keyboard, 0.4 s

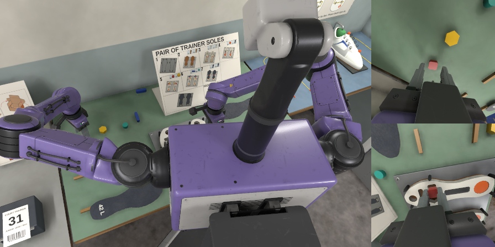R 152 897 668, 0 100 0, 41 0 -91, 23. L -386 925 645, 1 100 0, 77 -1 -64, 42. Base. Camera 968, 4 79 61, 100 -5 0

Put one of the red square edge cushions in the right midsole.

R> f7 x23
